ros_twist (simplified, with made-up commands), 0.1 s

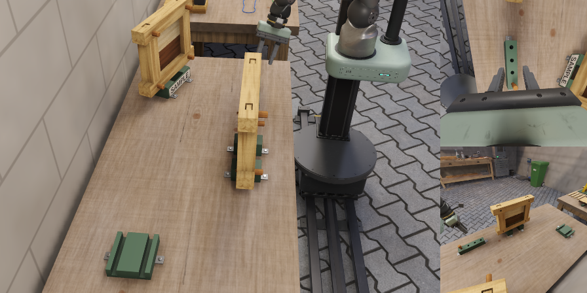R 369 -345 172, 29 -22 -93, 12 -96 27, 38. Base. Camera 1828 -258 1006, -75 -12 -65, -17 99 0

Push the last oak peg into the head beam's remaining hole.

twist: {linear: {x: -0.200, y: -0.068, z: -0.049}, angular: {x: 0.63, y: -0.04, z: -0.12}}
gripper: {position: 0.038}
cmd_vel: {linear: {x: 0.000, y: 0.000}, angular: {z: 0.00}}
